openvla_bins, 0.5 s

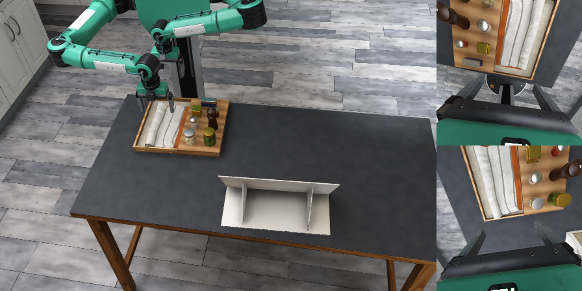R -242 -146 1699, 6 67 74, 99 6 -13, 110. L -212 -312 1848, 6 67 74, -99 -5 13, 110. Base. Camera 1363, -6 -67 -74

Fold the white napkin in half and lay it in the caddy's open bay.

done
